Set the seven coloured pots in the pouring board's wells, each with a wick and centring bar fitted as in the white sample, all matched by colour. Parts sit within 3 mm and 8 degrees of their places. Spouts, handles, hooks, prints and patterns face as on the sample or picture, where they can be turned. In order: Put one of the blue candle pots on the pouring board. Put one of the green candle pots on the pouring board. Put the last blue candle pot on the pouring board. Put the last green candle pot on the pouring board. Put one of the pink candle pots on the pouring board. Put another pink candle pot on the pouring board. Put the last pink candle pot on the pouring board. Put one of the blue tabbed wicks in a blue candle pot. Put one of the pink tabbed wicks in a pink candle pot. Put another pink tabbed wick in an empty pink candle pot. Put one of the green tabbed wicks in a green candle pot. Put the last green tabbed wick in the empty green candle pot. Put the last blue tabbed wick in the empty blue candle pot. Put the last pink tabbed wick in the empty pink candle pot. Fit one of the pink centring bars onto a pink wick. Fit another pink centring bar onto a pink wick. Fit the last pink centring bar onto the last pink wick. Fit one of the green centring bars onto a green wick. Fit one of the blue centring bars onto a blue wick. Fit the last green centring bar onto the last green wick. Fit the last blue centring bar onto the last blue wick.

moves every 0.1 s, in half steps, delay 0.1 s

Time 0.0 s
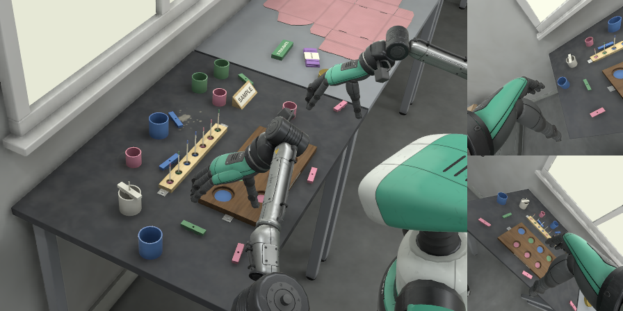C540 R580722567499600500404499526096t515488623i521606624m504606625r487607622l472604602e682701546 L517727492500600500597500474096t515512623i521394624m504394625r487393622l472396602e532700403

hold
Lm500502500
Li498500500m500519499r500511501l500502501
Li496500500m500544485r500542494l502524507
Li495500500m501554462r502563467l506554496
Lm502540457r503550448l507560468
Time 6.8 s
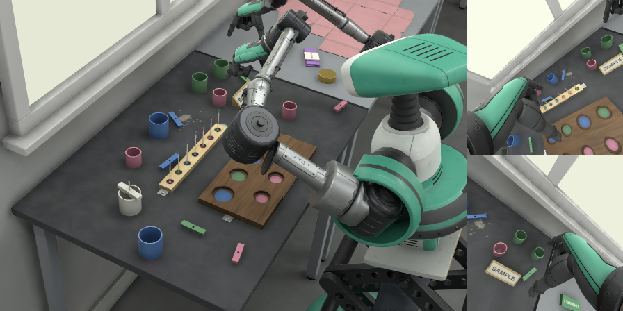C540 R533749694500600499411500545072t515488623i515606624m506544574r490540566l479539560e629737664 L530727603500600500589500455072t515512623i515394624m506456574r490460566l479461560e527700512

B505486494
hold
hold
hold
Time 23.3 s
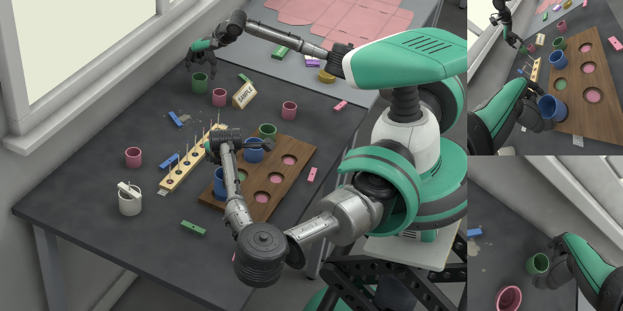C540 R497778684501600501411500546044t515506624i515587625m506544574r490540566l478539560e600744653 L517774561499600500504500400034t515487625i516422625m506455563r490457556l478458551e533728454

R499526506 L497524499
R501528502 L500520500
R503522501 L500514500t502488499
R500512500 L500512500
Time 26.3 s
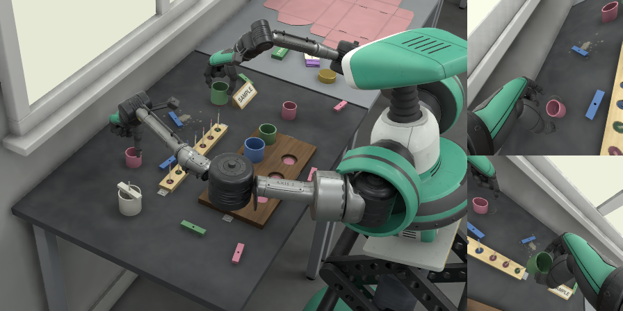C540 R514758628499600501411499546029t515516624i515574625m506545563r490542557l478541551e604744656 L455778590501600500538500408046t516495625i515411626m506457574r490459566l478460559e519730506

R537506369
R537514369
R538518371e456496464
R535522373e457466471
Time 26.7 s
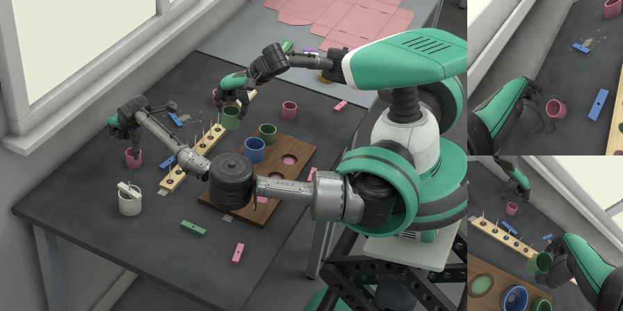C540 R521761602499600501411499546029t515516624i515574625m506545563r490542556l478542551e596746650 L454778591500600501538500408046t516495625i515411626m506457574r490459566l478460559e519731507

R533528381e459446474
R527548406e467470474
R520562435e479508478
R510560465e491526487
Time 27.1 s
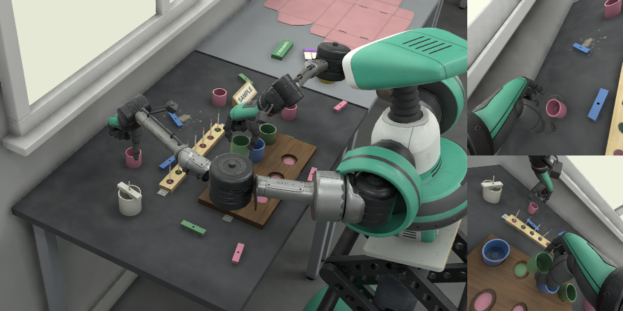C540 R527770582499600501411499546029t515516624i515574625m506545563r490542556l478542551e589740644 L454779590500600501538501408046t516495625i515411626m506457574r490459566l478460559e519731507

R505542485
R502522496
hold
hold
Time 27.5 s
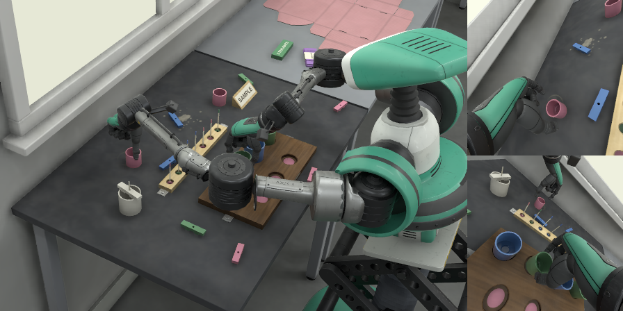C540 R528776580500600501411499546029t515516624i515574625m506545563r490542556l478542551e589743643 L454778590500600501538501408046t516495625i515411626m506457574r490459566l478460559e519731507

hold
hold
R497508502t500512499i502487498r500501500 L504516500
R493518504 L507532500
R493526504 L506538498
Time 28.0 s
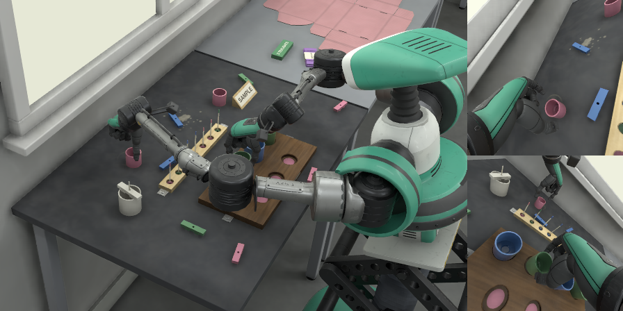C540 R527778581500600501411499546030t514515624i515574625m506545563r490543556l478542551e589744643 L455782590500600500538500408046t516495625i515411626m506457574r490459566l478460559e519732506

R497526502 L503528501
R500522500 L503516501
R502516499
R500508500498500501500
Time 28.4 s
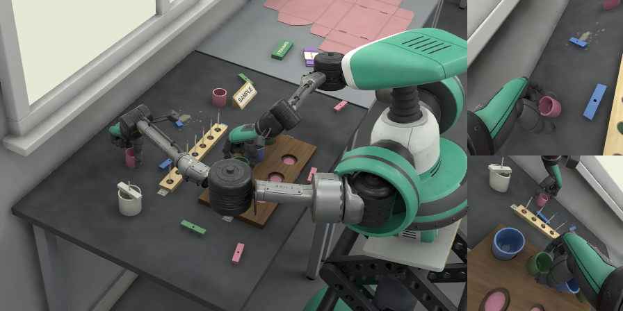C540 R527783581500600501411499546030t514515625i515574625m506545563r490543556l478542551e590746644 L455786591500600500538500408046t516495625i515411626m506457574r490459566l478460559e519734506

L500498500
hold
hold
hold
Rt501506499i501494499 Lt500496500i500505500
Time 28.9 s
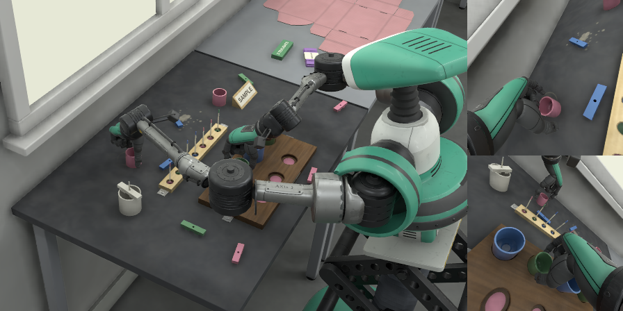C540 R527783581499600500411500546030t514515625i515574625m506545563r490543556l478542551e590746644 L455786590500600501538500408046t516495625i515411626m506457574r490459566l478460559e519734506

Rt500499500i500499500 Lt500491500i500510500
Ri500501500 L498500501t500490500i500511500
R500498500t500499500i500502500 Lt500491500i500511500
R502484499t500498500i500502500 L500500500500498500500t500491500
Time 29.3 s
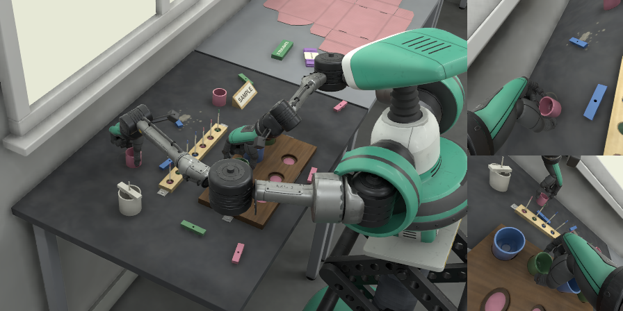C540 R527783581500600500411500546032t514513625i515576626m506545563r490543556l478542551e590746644 L455786591500600501538500408030t516485625i515423626m506457574r490459566l478460559e519734506

R500464504t500497500i500503500 L502498499t500491500i500506500
R497444521500502500500t501493500i500509500m500499504r500498504l500498503 L502492499t500500499i500504499
R494436542500506500500t501496500m500499506r500499503e510464520 L502480499500502500500t500498499i501509499m500500498r500500499l500500499
R488446581500510500500m500500506r500498507l501498506 L514456496500504500500t500493498i501513497m500500497r500500497l501500497
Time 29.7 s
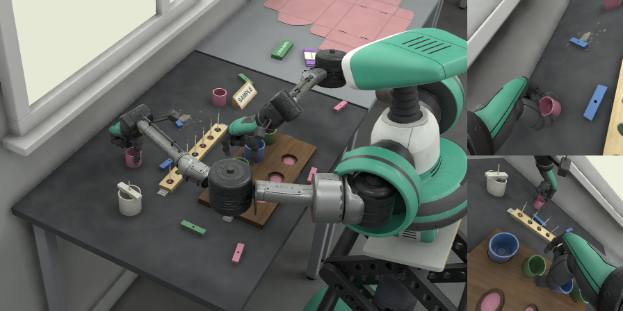C540 R526773585500600500412500548041t515508625i515583626m506544566r490542559l478540553e591742646 L455784590500600501539500408025t515482624i515428625m506457574r490459565l478460559e519733506

R483462613500514500500m500500506l501500504 L530432490500510500500t501489498i501510498m500500497
R481476633500516500500m500500506r500500504l501500502 L558414479500516500500t501487498i501511498m500500497r500500497e495460441
R481482636502514499500r500500502l500500502 L583408470499522498500i501510498m500500497r500500497l500500498e498458427
R479486637502514499500r500500502 L601412461499526498500i501511498m500500497l500500498e505464416
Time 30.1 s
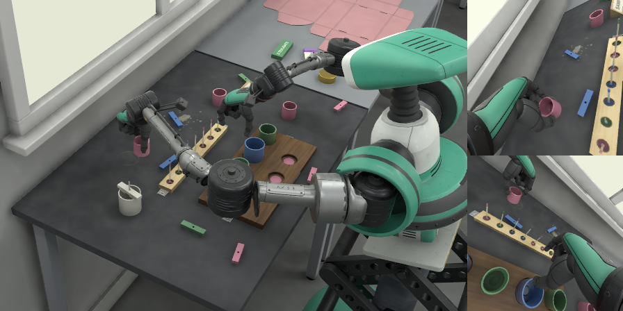C540 R522767610500600500417500556042t515507624i515585626m506544573r490541564l479540557e601739655 L466769587500600500529501404024t515482624i515429625m506457569r490459562l479460556e519726495

R478492636500516500500l500500502 L609424458499528498500m500500497r500500497l500499498e508476424
R479498637500516500500 L618450455499528498500e515486416
R479506637501516502500r500500501l500500501 L627478454501528497500m500500497r500499497l500499498e517496420
R481518636501516502500 L633502452501528497500e521506422
